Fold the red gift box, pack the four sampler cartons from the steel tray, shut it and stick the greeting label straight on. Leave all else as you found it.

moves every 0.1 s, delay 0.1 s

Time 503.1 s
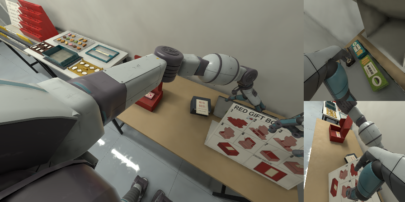C555 R607595276499600500462500592039t521517653i522599655m508554593e642541142 L644657345508599512418500557119t522529642i530353642m505353643e513572345

hold
hold
hold
hold
L495511491
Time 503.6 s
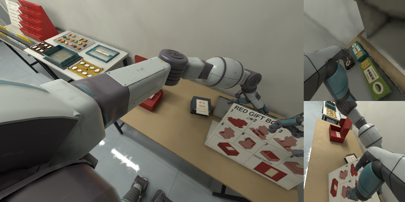C555 R607596276498600500462500592039t521517653i522599655m508554593e642541142 L646658343508599512418500557119t522529642i530353642m505353643e515573343

L490521483
L487527481
L490522486
L492521490e496508499
L494521491e498508498
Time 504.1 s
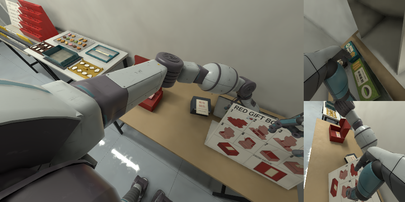C555 R607595276498600500462500592039t521517653i522599655m508554593e642541142 L641668336508599512418500557119t522529642i530353642m505353643e511579344

L495514496
L495508500
L497501503
L498500501
hold
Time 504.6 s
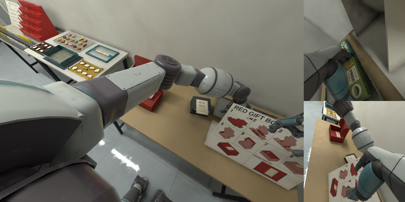C555 R607596276498600500462500592039t521517653i522599655m508554593e642541142 L639673335508599512418500557119t522529642i530353642m505353643e510580344

Lt499499502i500503502m500501501
L501500500t499495504i500506504m500505504
Lt500491506i500509506m500508506
Lt500490506i500511507m500510507
Li500512507m500511507
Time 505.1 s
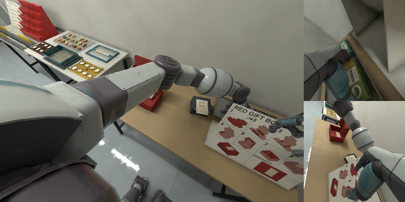C555 R607596276498600500462500592039t521517653i522599655m508554593e642541142 L639673335508599512418500557119t521523647i530359647m505359648e510581344

Lt500497501i500506503m500510505
Lt500495503i500507504m500506503
Lt500495502i500504502m500501500
Li500504502m501502500
Lt500493502i500507502m501505501
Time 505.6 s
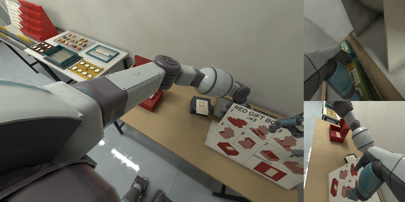C555 R607596276498600500462500592039t521517653i522599655m508554593e642541142 L639673335508599511418500557119t521520649i530365651m505365653e510581345

Lt500492503i500508503m500506502
hold
hold
L499500501
L499498501
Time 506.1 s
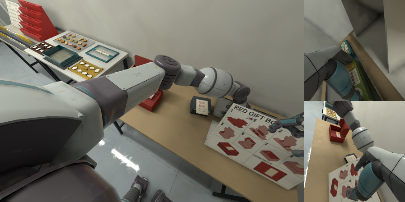C555 R607596276498600500462500592039t521517653i522599655m508554593e642541142 L639673335508599511418500557119t521519650i530367652m505367654e510581345

L499494501
L501489501
L503484506
L506483510
L508482514
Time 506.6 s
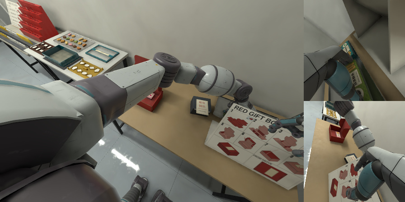C555 R607595276498600500462500592039t521517653i522599655m508554593e642541142 L639668336508599512418500557119t521518650i530369653m505368654e510577346

L509482513
L506488509e506492499
Le504495500
hold
hold
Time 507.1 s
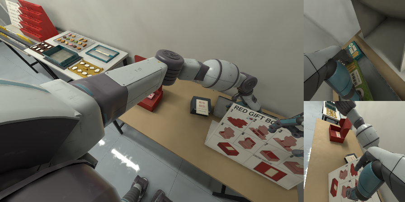C555 R607596276498600500462500592039t521517653i522599655m508554593e642541142 L642662341508599512418500557119t521518650i530369653m505368654e512575345

L500499501
hold
hold
hold
L498499502
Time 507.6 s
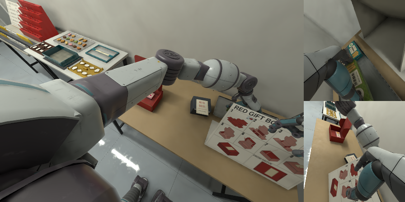C555 R607596276498600500462500592039t521517653i522599655m508554593e642541142 L642662341508599512418500557119t521518650i530369653m505368654e512575345

L486489513
L472477525
L463469533e461480530
L460470532e460480528
L459473530e458482525
